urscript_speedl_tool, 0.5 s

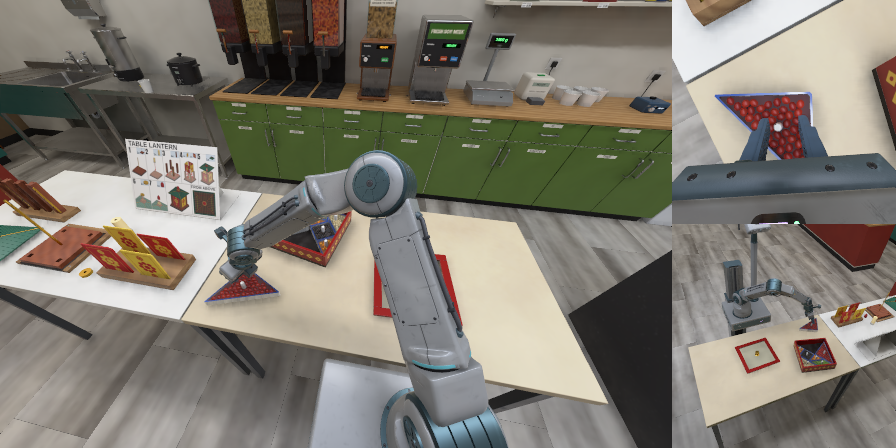R -295 624 409, -36 90 23, 55 0 83, 34. Base. Camera 1566, 0 71 71, 100 0 0

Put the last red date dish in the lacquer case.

speedl(in_tool([-0.006, -0.017, 0.000, 0.01, -0.01, -0.02]), a=5)
rq_move(175)
set_base([0.000, 0.000, 0.000])
